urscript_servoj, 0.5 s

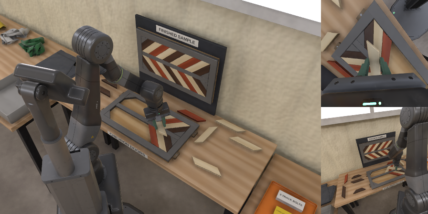R joints 54 28 112 -8 34 130, 221 -359 80, 0 -14 -99, -5 99 -14, 31. Torso joints 478. Base. Camera -690 -170 1124, 70 -15 -70, -21 -98 -1
servoj([0.9368, 0.4849, 1.9509, -0.1437, 0.5967, 2.2726])
rq_move(184)
set_torso([0.478])
set_base([0.000, 0.000, 0.0000])

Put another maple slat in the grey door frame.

servoj([0.7761, 0.4671, 2.1174, -0.2299, 0.4848, 2.6341])
rq_move(208)
